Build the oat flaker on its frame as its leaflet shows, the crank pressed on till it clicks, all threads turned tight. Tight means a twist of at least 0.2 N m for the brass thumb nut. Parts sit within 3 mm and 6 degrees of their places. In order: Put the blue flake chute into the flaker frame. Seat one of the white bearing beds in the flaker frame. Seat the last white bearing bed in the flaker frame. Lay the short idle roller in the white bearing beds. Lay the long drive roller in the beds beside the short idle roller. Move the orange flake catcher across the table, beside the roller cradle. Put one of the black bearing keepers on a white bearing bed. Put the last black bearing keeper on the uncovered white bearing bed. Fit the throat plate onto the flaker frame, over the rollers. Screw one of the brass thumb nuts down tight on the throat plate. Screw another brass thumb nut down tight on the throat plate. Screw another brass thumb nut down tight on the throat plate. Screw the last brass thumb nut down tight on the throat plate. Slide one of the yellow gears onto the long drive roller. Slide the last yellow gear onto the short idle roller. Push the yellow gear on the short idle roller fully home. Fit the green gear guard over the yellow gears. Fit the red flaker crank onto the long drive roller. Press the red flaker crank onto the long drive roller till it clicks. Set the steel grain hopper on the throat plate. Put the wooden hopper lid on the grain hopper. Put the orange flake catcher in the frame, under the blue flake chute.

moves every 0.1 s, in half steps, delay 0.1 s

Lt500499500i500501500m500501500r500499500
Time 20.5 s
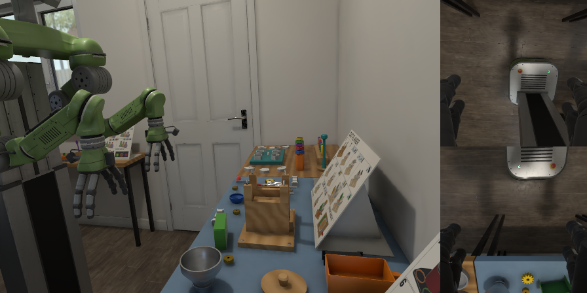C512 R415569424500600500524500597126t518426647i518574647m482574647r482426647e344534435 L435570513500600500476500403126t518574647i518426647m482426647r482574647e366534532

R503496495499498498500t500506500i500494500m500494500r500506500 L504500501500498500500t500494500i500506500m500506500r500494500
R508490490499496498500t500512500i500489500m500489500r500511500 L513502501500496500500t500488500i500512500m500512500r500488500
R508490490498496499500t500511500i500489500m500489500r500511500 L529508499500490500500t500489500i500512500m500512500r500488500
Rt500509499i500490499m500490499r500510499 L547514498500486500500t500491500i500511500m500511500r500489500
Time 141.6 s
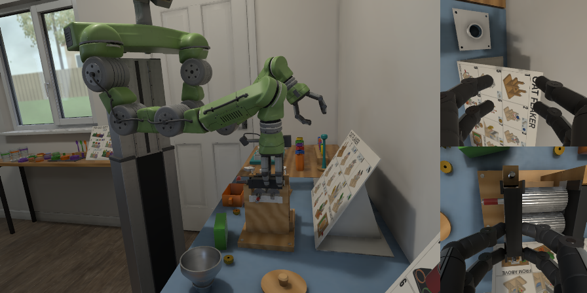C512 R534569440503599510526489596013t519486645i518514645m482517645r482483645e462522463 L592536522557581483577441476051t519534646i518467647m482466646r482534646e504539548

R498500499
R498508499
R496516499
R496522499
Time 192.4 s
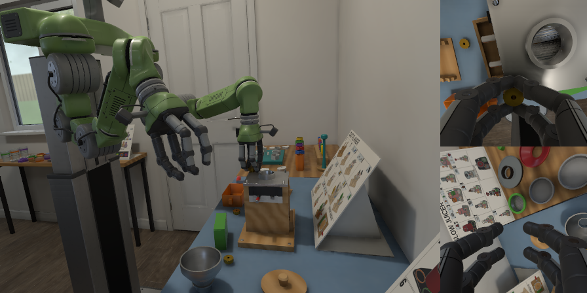C512 R484534369543581460441559555024t518480646i518520647m482520646r482480647e412529437 L522568469500600500460500408000t519507645i518494645m482494645r482506645e461516517

L499500502500374500500i500493501m500493501
L499500504500376500500m500497501
L497500505498376501500t500501500m500499500
L497498503500376500500
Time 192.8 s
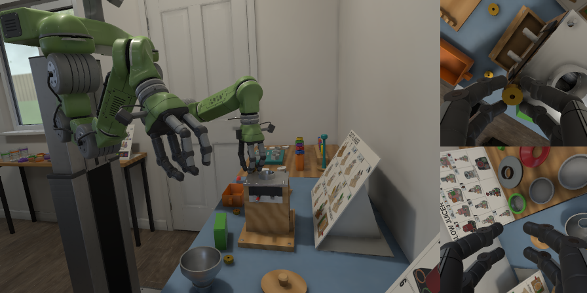C512 R485534369543581460441559555024t518480646i518520647m482520646r482480647e412529437 L522568469500600500545500411015t518515647i518484646m482484647r482516646e462521516

L499500502500376500500
L498498501500376500500
L499500502500374500500
L499498502500376500500
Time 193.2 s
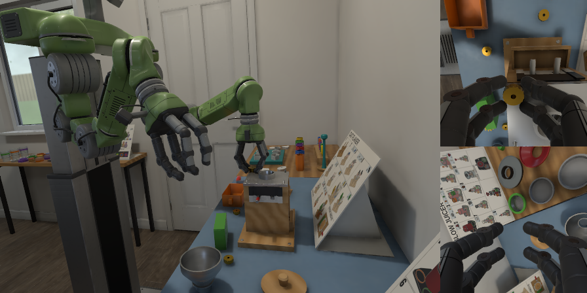C512 R484534369543581460441559555024t518480646i518520647m482520646r482480647e412529437 L521568469500600500598500479016t518516647i518484646m482484646r482516646e463526516

L499498502500376500500e504508499
L499498502498376501500e502500499
L499500502498376501500e502498499
L497500503500376500500e504500499
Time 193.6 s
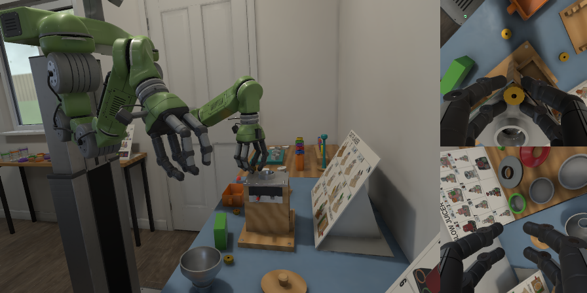C512 R485534369543581460441559555024t518480646i518520647m482520646r482480647e412529437 L522568469500600500578500563016t518516647i518484646m482484646r482516646e463528515

L499498502500376500500e504498499
L499498502498374501500e502500499
L499498502498374501500t500497500i500502500m500502500r500498500e502500499
L499498502500376500500t500495500i500504500m500505500r500495500e502500499
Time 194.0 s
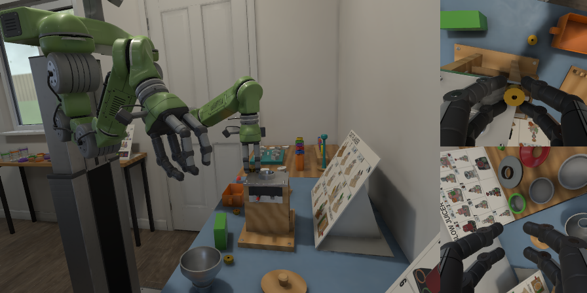C512 R484534369543581460441559555024t518480646i518520647m482520646r482480647e412529437 L522568469500600500500500600016t518516647i518484646m482484646r482516646e463528515

L499498502500376500500t500495500i500505500e502500499
L497498503498376501500t500495500i500505500m500505500r500495500e502500499
L497498503498384501500t500495500i500505500m500505500r500495500
L499498502500426500500t500495500i500505500m500505500r500495500
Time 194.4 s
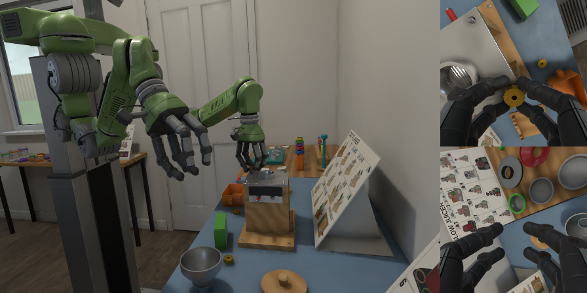C512 R485534369543581460441559555024t518480646i518520647m482520646r482480647e412529437 L521568469500600500422500562006t518511647i518488646m482488647r482511646e463528515

L499500502500470500500t500495500i500505500m500505500r500498500
Li500505500m500501500r500501500
Lt500492496i500510495m500511495r500489495
Lt500480487i500529482m500530481r500470482
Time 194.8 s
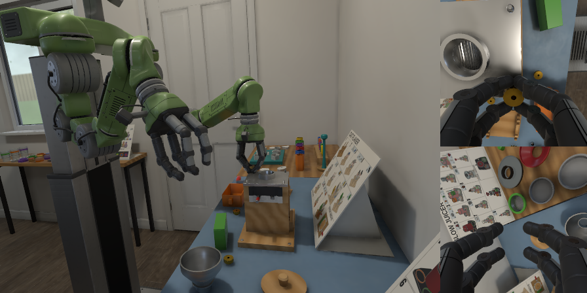C512 R485534369543581460441559555024t518480646i518520647m482520646r482480647e412529437 L521568469500600500405500533000t518506647i518492647m482492647r482509647e464529515

L499498502500502500500t500473482i500536473m500538473r500463474
Re502502499 L499498502500512500500t500472481i500538471m500538471r500462472e500490500
L498496501500552500500t500473483i500537473m500537474r500464474
L498496501499596498500t500475483i500536474m500535475r500465475
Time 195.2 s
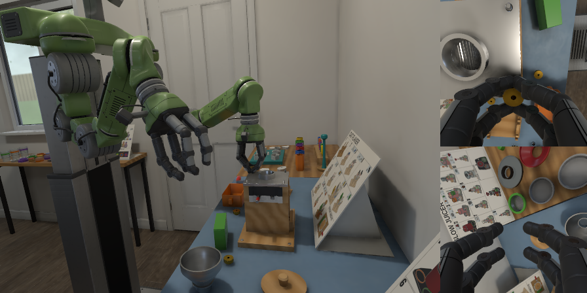C512 R485534369543581460441559555024t518480646i518520647m482520646r482480647e412529437 L522568469500600500407500536000t519504646i518494646m482495645r482505645e464529515

L498498501499618498500t500473482i500538472m500537473r500463473
L498496501500624500500t500470479i500541467m500540467r500459468
L498496501500624500500t499467475i500544461m500544462r500456462
L498496501500624500500t499466474i500546459m500545460r500455460
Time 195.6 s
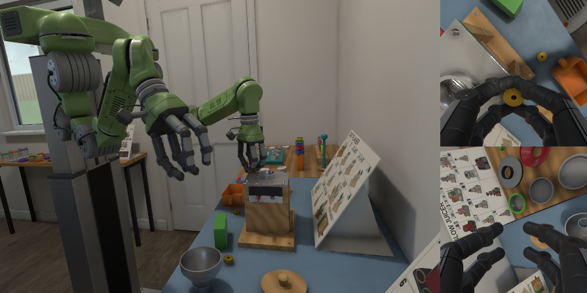C512 R485534369543581460441559555024t518480646i518520647m482520646r482480647e412529437 L522568469500600500457500590000t519503646i518494646m482495645r482505645e463525516

L497496503500624500500
L499496502500624500500
L499498502500624500500
L499496502499622498500
